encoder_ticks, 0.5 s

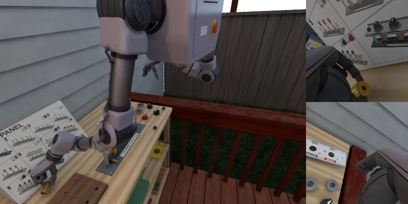R joints -13 21 129 14 -78 13, 399 -330 286, 0 0 -100, 100 0 0, 96, tips 15 -12 123, 26 105 124, 5 106 125, -16 106 122, -40 102 103. L joints 2 10 60 -39 -52 66, 399 471 42, -19 23 -96, -66 -75 -5, 14, tips 14 -25 124, 22 -64 125, 5 -44 64, -12 -42 57, -27 -39 52. Torso joints 692. Base. Camera -265 534 686, 53 -69 -49, -81 -58 -4
1898,2287,3519,2205,1163,2199,96,15,-12,123,26,105,124,5,106,125,-16,106,122,-40,102,103,2069,2164,2725,1608,1459,2804,14,14,-25,124,22,-64,125,5,-44,64,-12,-42,57,-27,-39,52,692,0,0,2048

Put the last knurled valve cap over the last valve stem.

1898,2286,3519,2204,1163,2199,96,15,-12,123,26,105,124,5,106,125,-16,106,122,-40,102,103,2061,2167,2757,1623,1440,2785,0,16,-28,124,22,-60,124,5,-44,66,-12,-42,58,-28,-39,54,692,0,0,2048
